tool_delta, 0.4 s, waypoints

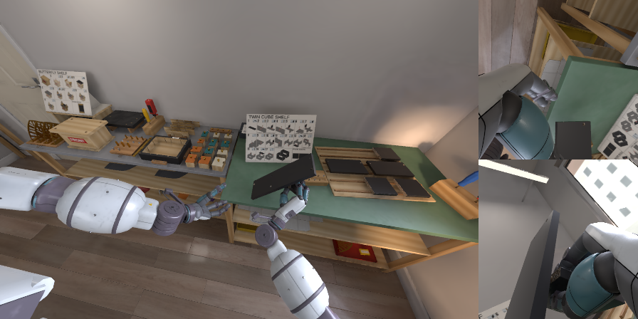R 240 576 428, 24 -1 97, 76 -61 -20, 9, tips 18 42 153, 29 70 154, 6 74 155. L -67 610 383, 79 0 62, 0 -100 0, 119, tips 22 13 152, 30 -129 154, 5 -130 154. Base. Camera 753, 0 71 71, 100 0 0

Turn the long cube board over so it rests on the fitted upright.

R479468499500499551491t507534486i500483492m501484493 L500500500t500500500i500499500m500500500 B500500500
